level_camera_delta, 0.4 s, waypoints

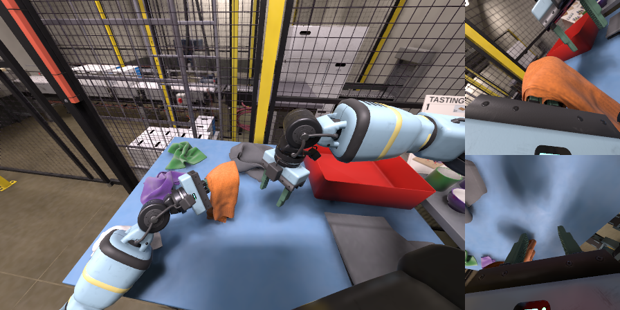R 115 376 272, -15 98 -9, 54 0 -84, 60. L -27 359 323, 81 -3 59, 33 85 -41, 4. Base. Head -14 40. Camera 519, 0 65 76, 100 0 0

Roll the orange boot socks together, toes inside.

L530485489490512501496 B500500500
